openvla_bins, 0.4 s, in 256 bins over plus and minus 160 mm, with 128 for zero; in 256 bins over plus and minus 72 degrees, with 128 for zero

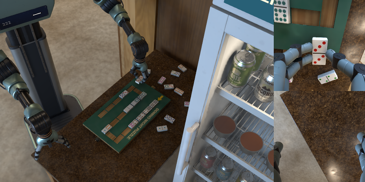R -382 269 1437, 0 63 78, 88 -38 30, 126, tips 0 -75 146, 12 74 147, -12 74 147. L 17 -72 1781, 1 62 78, -80 -47 38, 21, tips 0 19 145, 12 -19 146, -12 -19 146. Base. Camera 1398, 0 -63 -78

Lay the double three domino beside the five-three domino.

128 128 128 128 128 128 255 128 128 128 128 128 128 128 128 128 97 143 106 128 131 133 13 128 128 128 128 128 128 128 128 128 128 128 128
